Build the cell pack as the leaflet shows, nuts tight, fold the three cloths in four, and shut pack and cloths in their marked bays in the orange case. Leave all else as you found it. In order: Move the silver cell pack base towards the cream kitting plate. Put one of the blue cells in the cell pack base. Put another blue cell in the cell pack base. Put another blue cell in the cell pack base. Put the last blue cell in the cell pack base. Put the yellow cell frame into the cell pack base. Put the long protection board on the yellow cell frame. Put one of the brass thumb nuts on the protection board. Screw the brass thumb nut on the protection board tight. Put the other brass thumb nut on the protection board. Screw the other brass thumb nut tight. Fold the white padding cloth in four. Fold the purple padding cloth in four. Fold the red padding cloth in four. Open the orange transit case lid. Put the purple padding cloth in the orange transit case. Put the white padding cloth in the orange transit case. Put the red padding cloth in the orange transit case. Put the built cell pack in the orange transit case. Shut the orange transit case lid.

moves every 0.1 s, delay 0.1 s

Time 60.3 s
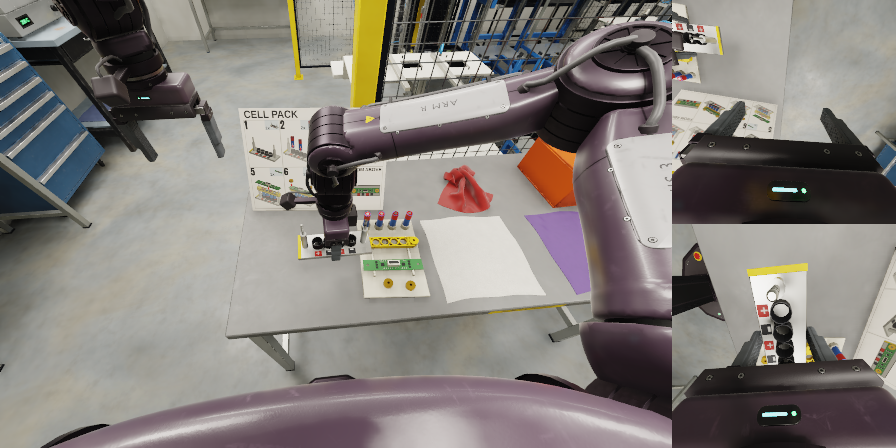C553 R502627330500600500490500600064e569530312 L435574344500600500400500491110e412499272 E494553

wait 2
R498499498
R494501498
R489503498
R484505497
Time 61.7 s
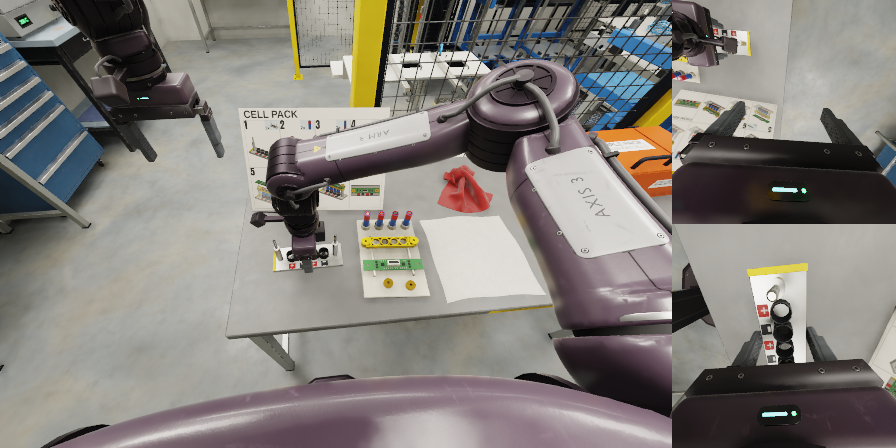C553 R486639328500600500490500600064e553539314 L435574344500600500400500491110e413499272 E494553

R501523499
R501520499
R501517499
R501513499
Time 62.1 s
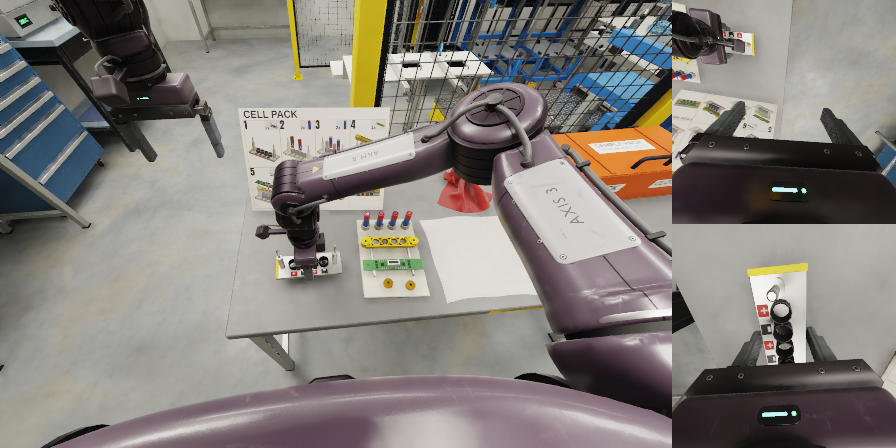C553 R486650328500600500490500600064e550544315 L435574344500600500400500491110e412499272 E494553

R501509499
R501506499
R501504499
R501503499
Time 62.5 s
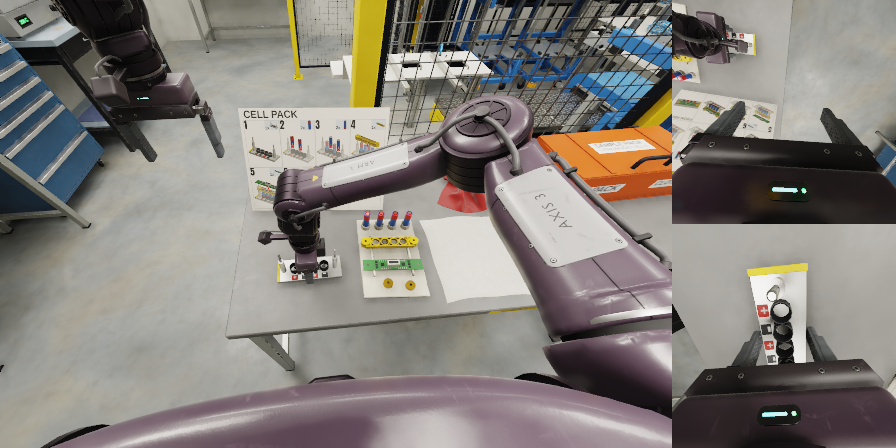C553 R486655328500600500490500600064e549548315 L435574344500600500400500491110e412499271 E494553

R501502498
hold
R502499499
hold
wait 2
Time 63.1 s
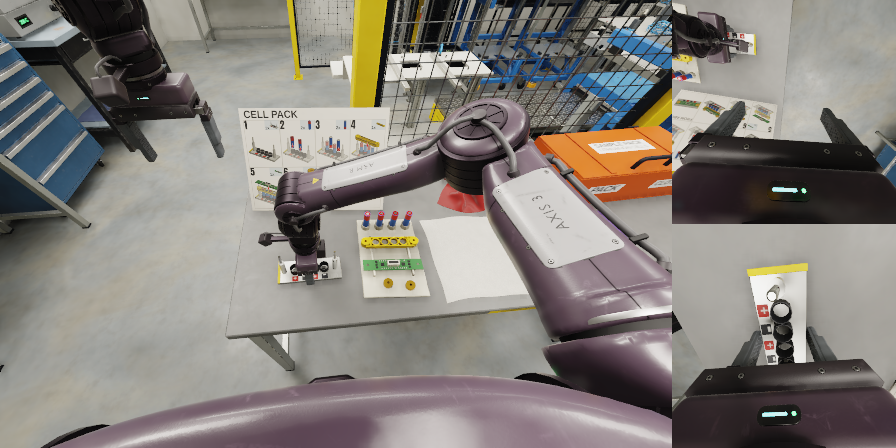C553 R486656328500600500490500600064e549549315 L435574344500600500400500491110e413499272 E494553

R501500499500500500521
hold
hold
hold
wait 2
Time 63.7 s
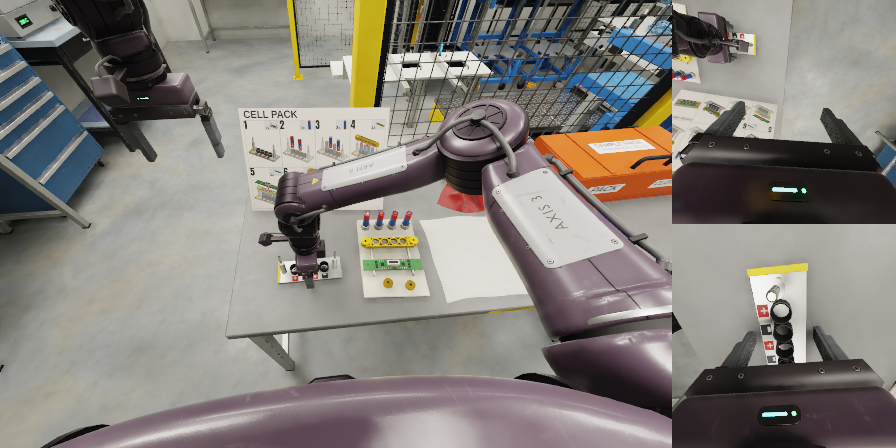C553 R486656328500600500490500599085e549549315 L435574345500600500400500491110e412499272 E494553

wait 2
R501496499
R501492499
R501486499
R501480499
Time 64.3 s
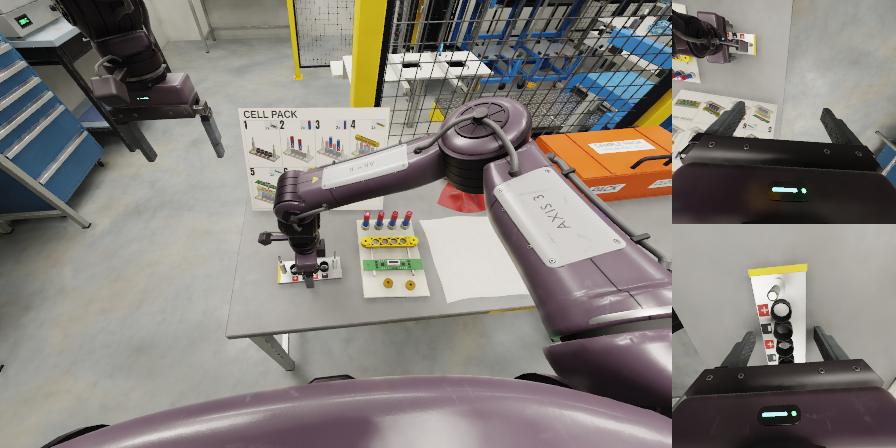C553 R486654328500600500490500599085e549547315 L435574344500600500400500491110e412499272 E494553

R501474499e503483499
R502469499
R502467500
R503469500500500500497
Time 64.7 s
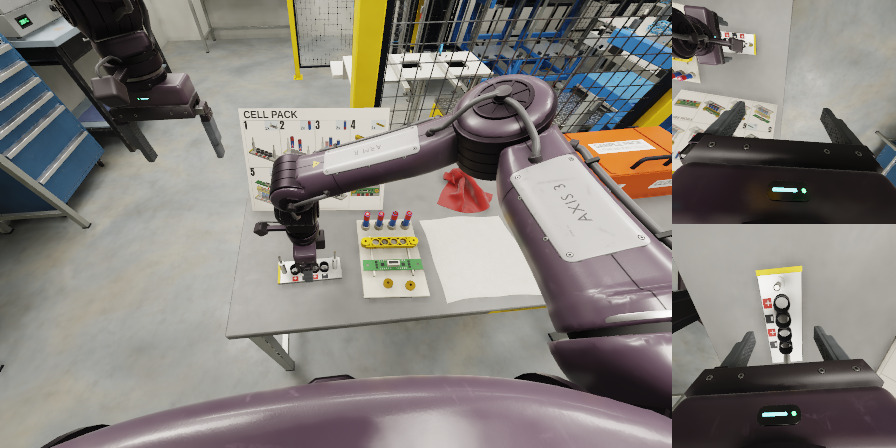C553 R486642328500600500490500599085e552539315 L435574344500600500400500491110e412499272 E494553

R506472504
R512478509500500500492
R518484514
R523490519500500500491
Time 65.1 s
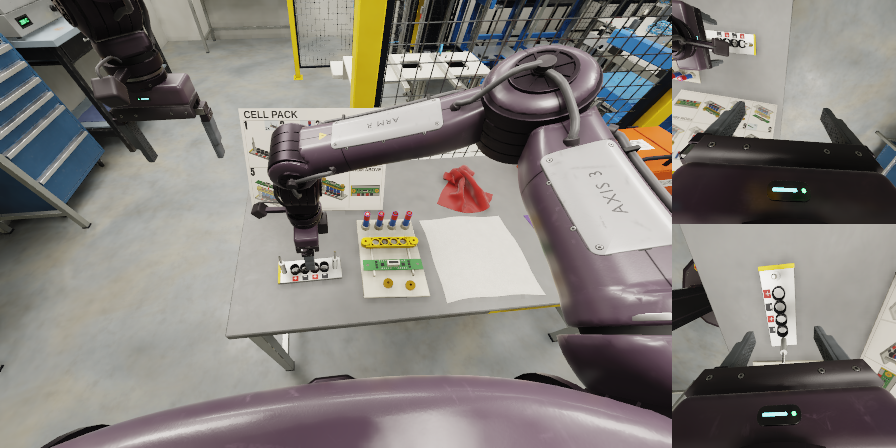C553 R489631331500600500490500599077e558534314 L435574345500600500400500491110e413499272 E494553

R527495522
R530497524500500500493e515495498
R531498526
R531498526500500500494
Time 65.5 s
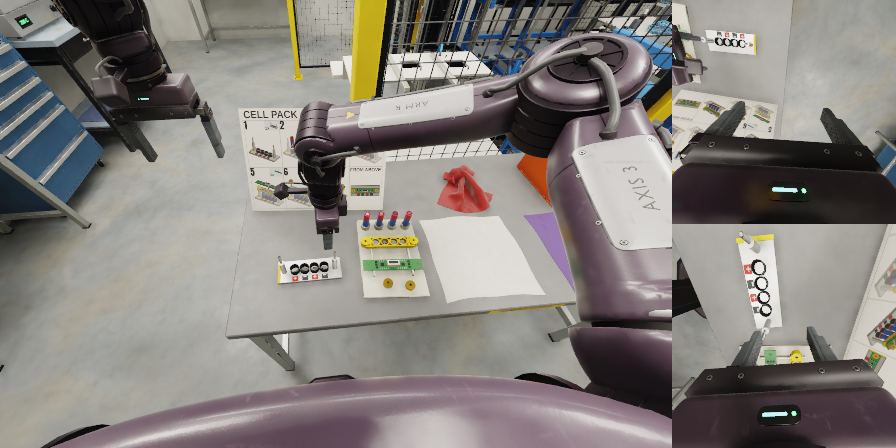C553 R501629342500600500490500600064e565532313 L435574344500600500400500491110e412499272 E494553

R531498526
R531499525500500500493
R530499525
R529498524501500500496
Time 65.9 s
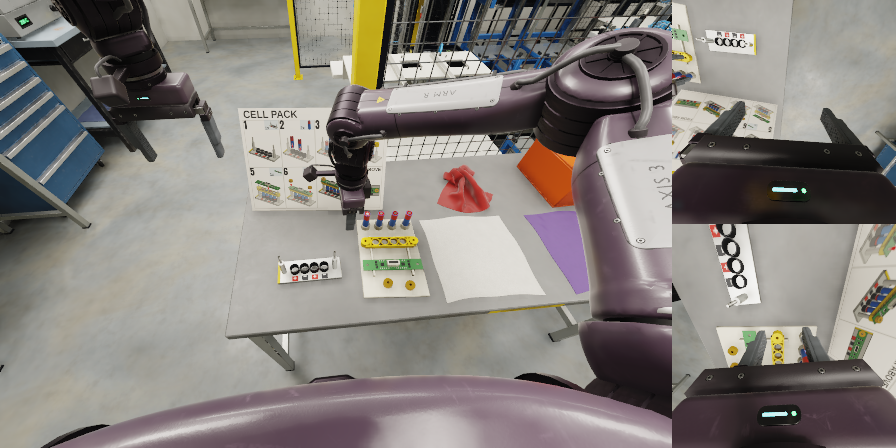C553 R515628354500600500490500599051e571532312 L435574344500600500400500491110e412499272 E494553

R525498520
R520499516
R514499511
R509499506
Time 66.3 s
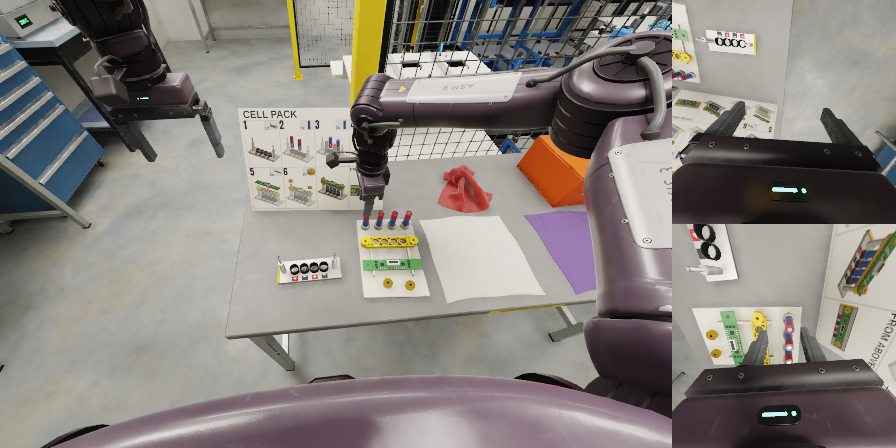C553 R524628362500600500490500599047e574532311 L435574344500600500400500491110e412499271 E494553

R504499502
hold
hold
hold
hold
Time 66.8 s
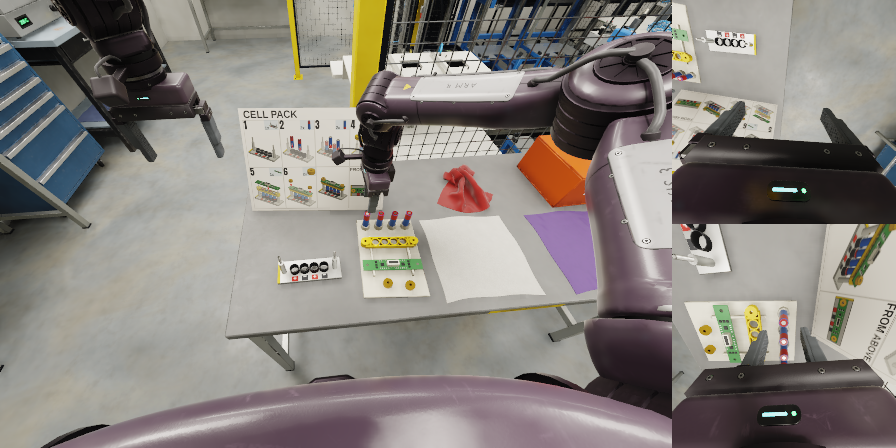C553 R526628364500600500490500599047e574532311 L435574344500600500400500491110e412499271 E494553

hold
R500500498
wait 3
R501501499
R501504499500500500497e493501502
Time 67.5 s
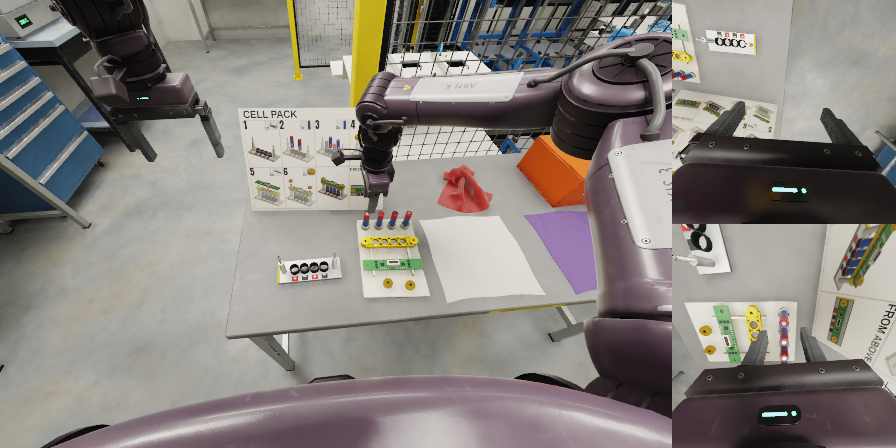C553 R526628364500600500490500599047e574532312 L435574344500600500400500491110e412499271 E494553

R500508499
R500511499
R500516498
R500518498500500500497
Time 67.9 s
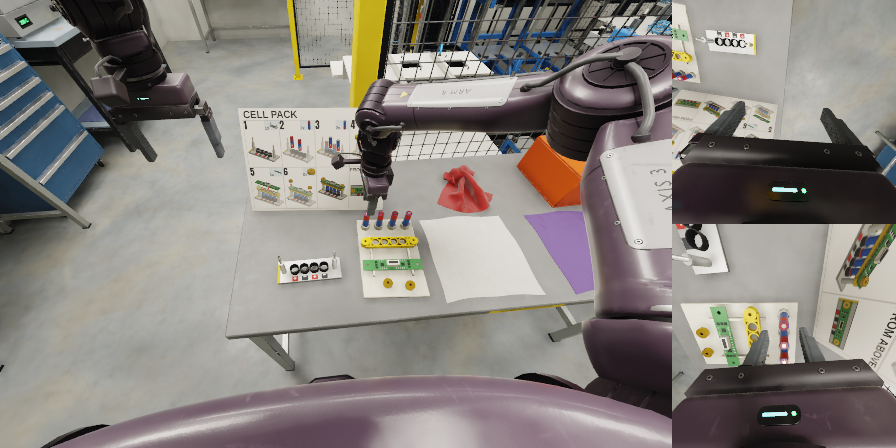C553 R526632364500600500490500599044e573533312 L435574344500600500400500491110e412499272 E494553

R501517499
R501515499
R501513498
R500511498
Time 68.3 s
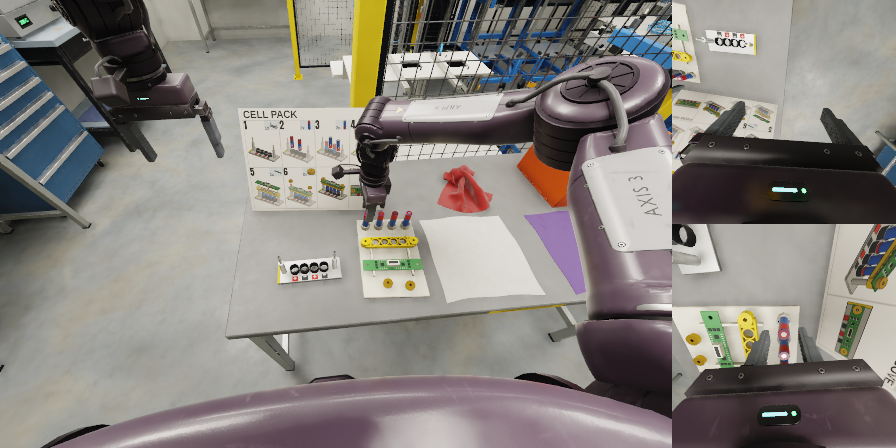C553 R526640364500600500490500599041e572538313 L435574344500600500400500491110e412499271 E494553

R500508499
R501506499
R501504499
R501503499
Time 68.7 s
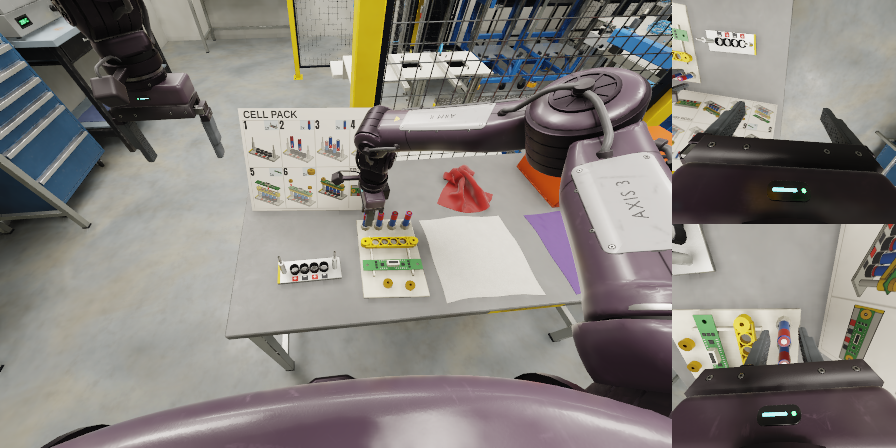C553 R526644364500600500490500599041e572541314 L435574344500600500400500491110e412499271 E494553

hold
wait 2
R500499498500500500460
hold
hold
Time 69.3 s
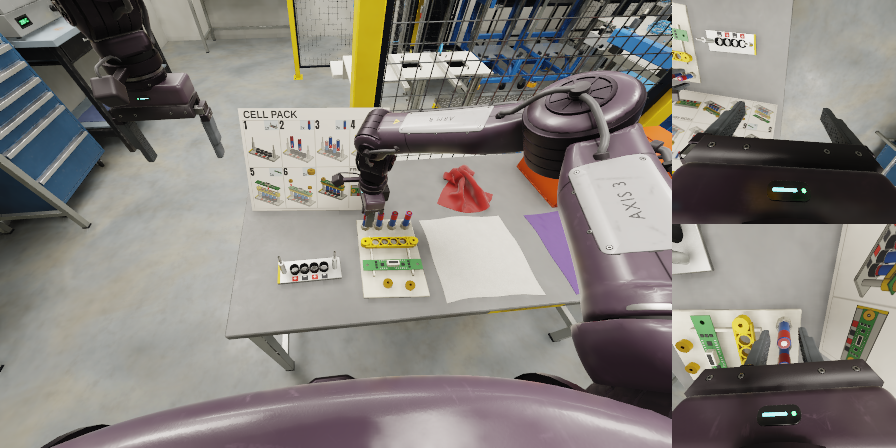C553 R526645364500600500490500599041e571541314 L435574344500600500400500491110e412499271 E494553

R501499499
hold
hold
hold
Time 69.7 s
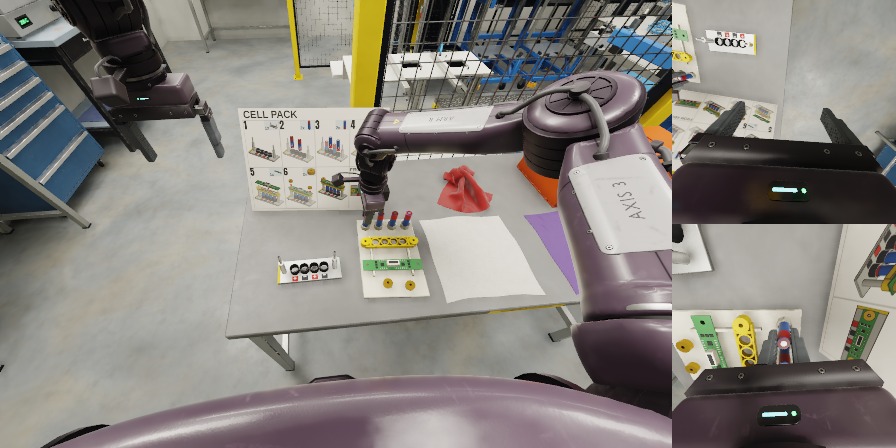C553 R526645364500600500490500599018e571541314 L435574344500600500400500491110e412499271 E494553

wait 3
R500498499
R500496499
R500492499
R501490498
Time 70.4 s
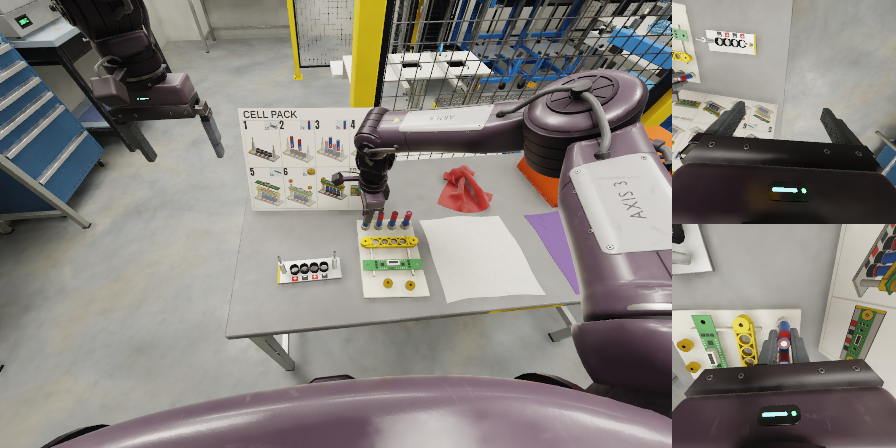C553 R526643364500600500490500599017e572540314 L435574344500600500400500491110e412499271 E494553

R500487497
R498484497
R496480496
R493477494e495487498
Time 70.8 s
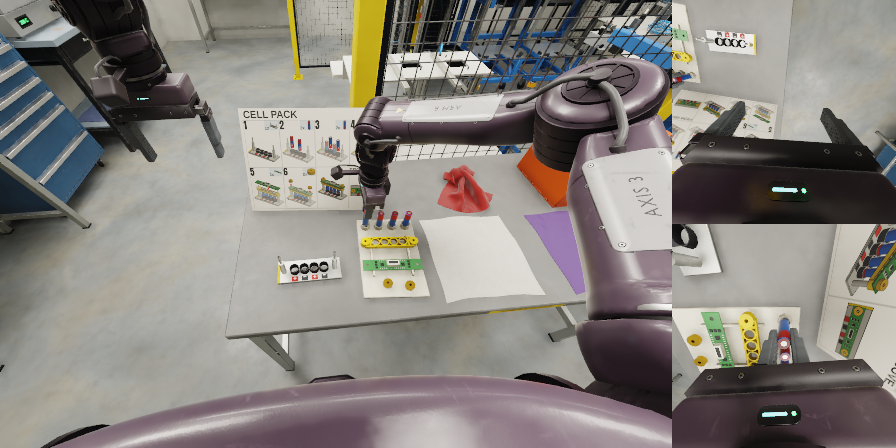C553 R525638363500600500490500599017e572538313 L435574344500600500400500491110e412499271 E494553

R488477491
R484479487
R479485483
R474490481
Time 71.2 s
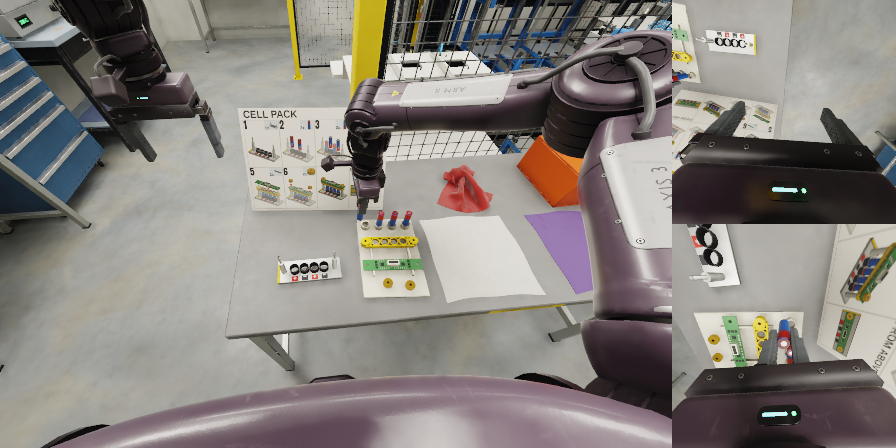C553 R519628359500600500490500599017e572532312 L435573344500600500400500491110e412499271 E494553

R471496478
R469498476
R469500475
R469499475e478501502
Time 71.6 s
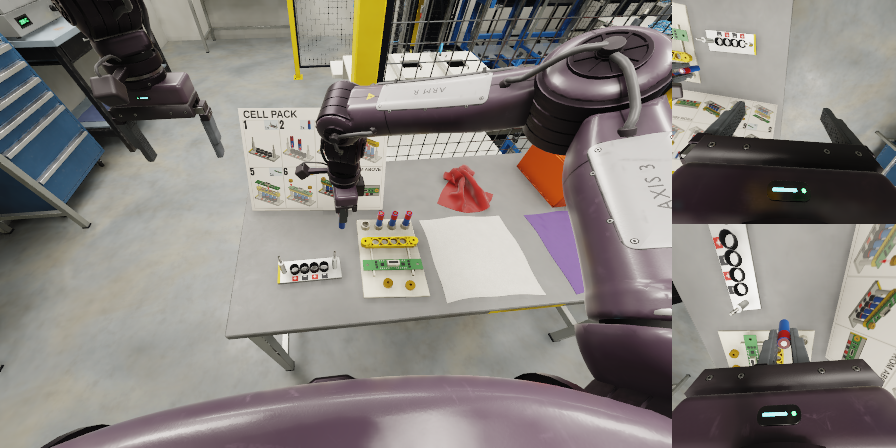C553 R506627350500600500490500599017e566531313 L435573344500600500400500491110e412499271 E494553

R469499476e477500501
R469499476e477502501
R469499476e476503500
R469500476
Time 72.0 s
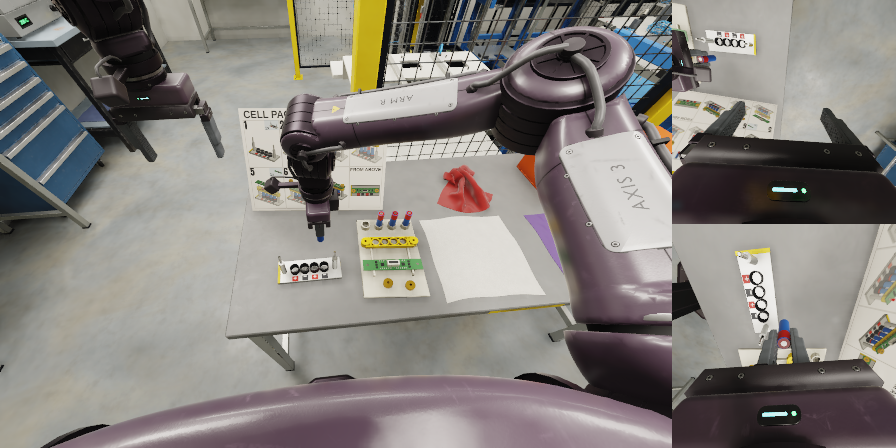C553 R490627338500600500490500599017e555532313 L435574344500600500400500491110e412499272 E494553

R471502477
R475504479
R482508483
R488512487
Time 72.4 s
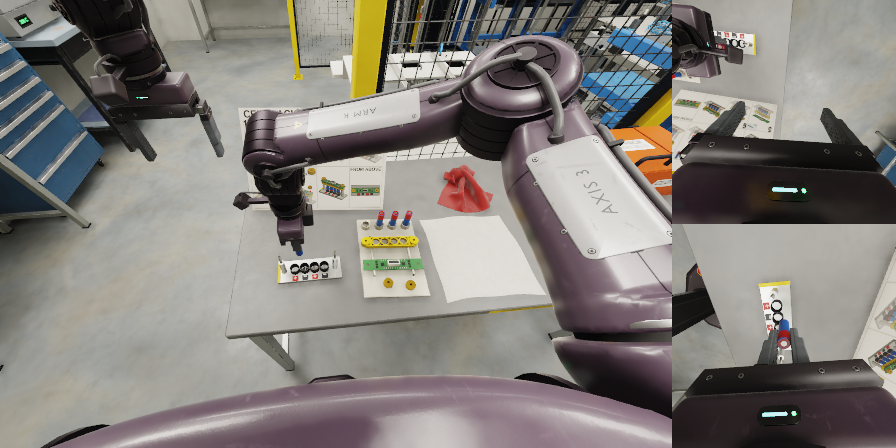C553 R479628330500600500490500599017e548533313 L435573344500600500400500491110e413499272 E494553

R493514491
R497515494
R499513497
R501510498
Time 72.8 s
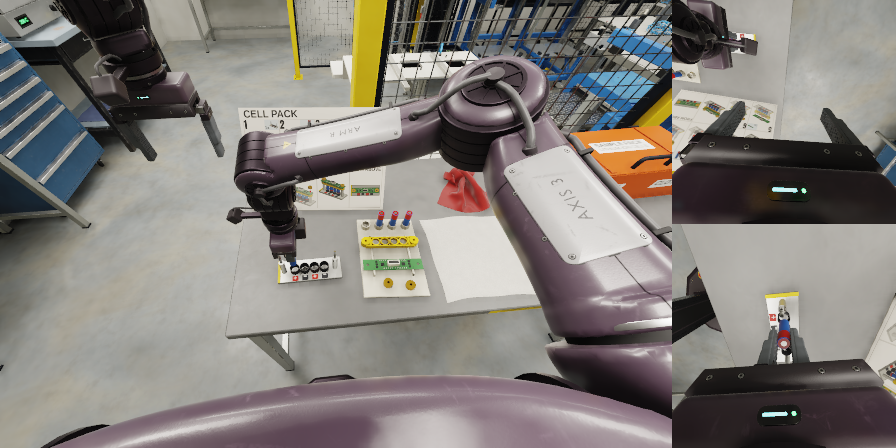C553 R476635327500600500490500599017e543538313 L435573345500600500400500491110e413499272 E494553

R502506499
R501503499
R501501499
hold
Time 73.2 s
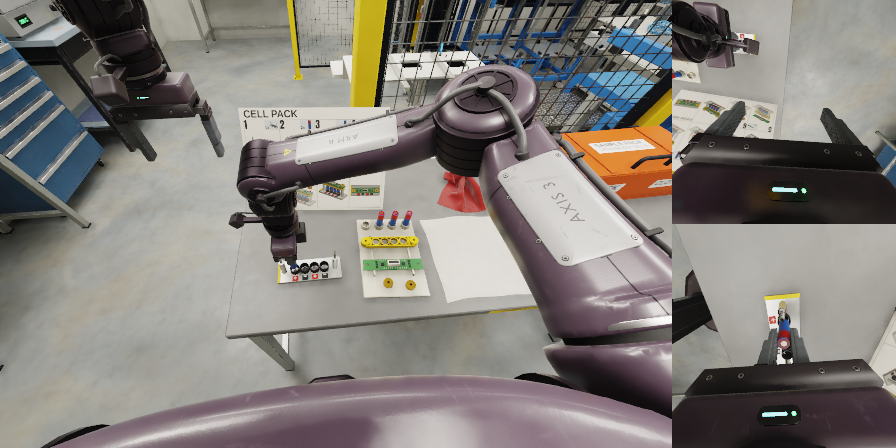C553 R476637327500600500490500599017e543539313 L435573344500600500400500491110e413499272 E494553

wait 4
R502499499
hold
R502499500
hold
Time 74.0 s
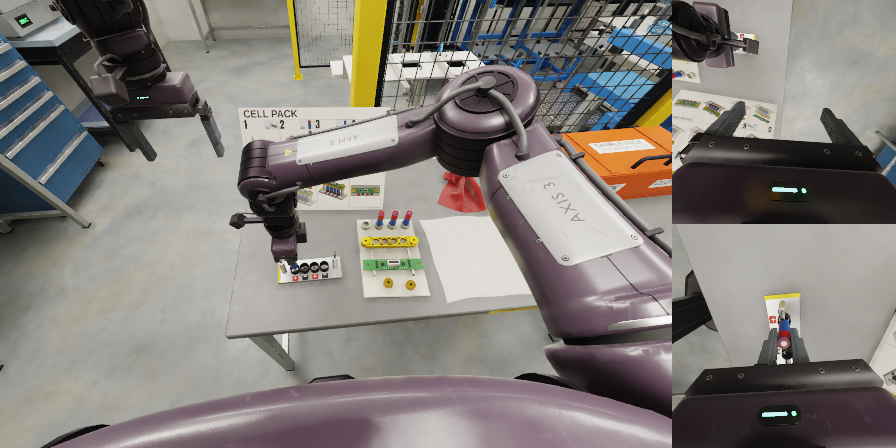C553 R476638327500600500490500599017e543539313 L435573344500600500400500491110e413499272 E494553

hold
R501500499
R501501498
R501503498
R501504499
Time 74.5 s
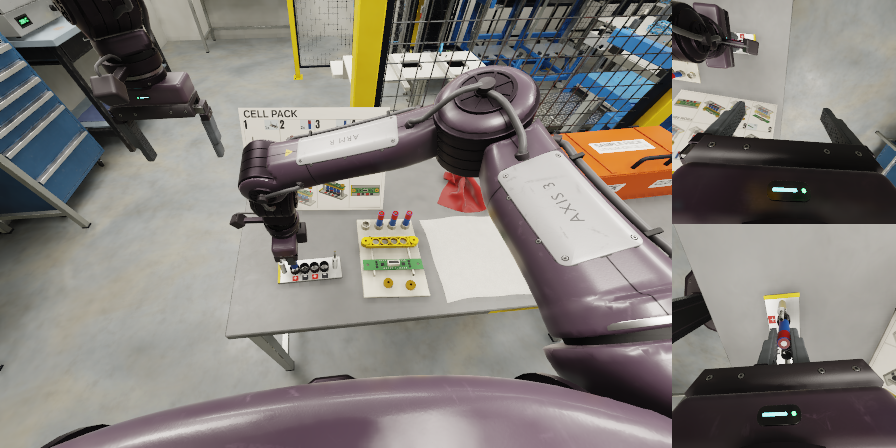C553 R476638327500600500490500599017e543540313 L435573344500600500400500491110e413499272 E494553

R501505499
R501506499
R501506499
R501506499
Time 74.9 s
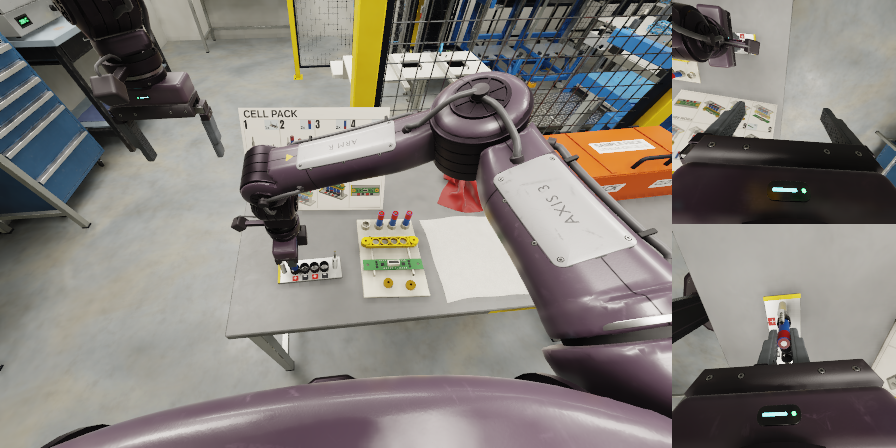C553 R476641327500600500490500599017e543541313 L435573344500600500400500491110e413499272 E494553

R501505499
R501504499
R501503499
R501502499e496499499
